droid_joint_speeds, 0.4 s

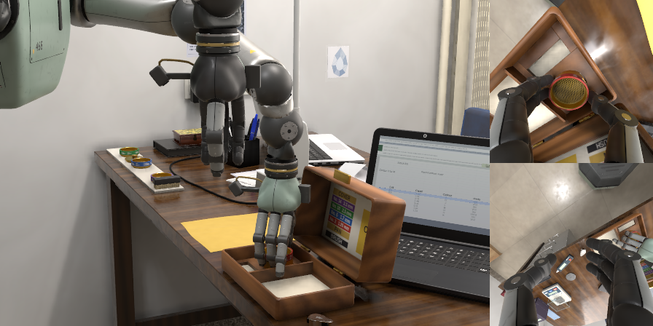R joints 136 53 -135 108 -77 22 46, 496 -364 281, 0 -1 -100, 0 100 -1, 46, tips 0 -33 145, 23 31 146, 0 31 146, -23 31 146. L joints 86 -16 -119 47 -66 15 51, 575 -90 39, 0 0 -100, 26 96 0, 55, tips 0 32 145, 23 -36 146, 0 -40 147, -23 -78 145. Torso joints 723. Base. Camera 610 -1379 529, -7 97 -24, 100 8 0

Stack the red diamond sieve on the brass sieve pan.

[0.00, 0.00, 0.00, 0.00, 0.00, 0.00, 0.00, 0.63, 0.000, 0.000, 0.000, 0.000, 0.000, 0.000, 0.000, 0.000, 0.000, 0.000, 0.000, 0.000, 0.09, 0.06, 0.08, 0.14, -0.07, -0.02, 0.05, 0.52, 0.000, 0.006, 0.001, 0.000, -0.007, 0.000, 0.000, -0.005, 0.000, 0.000, 0.000, 0.000, 0.000, 0.000, 0.000, 0.000]
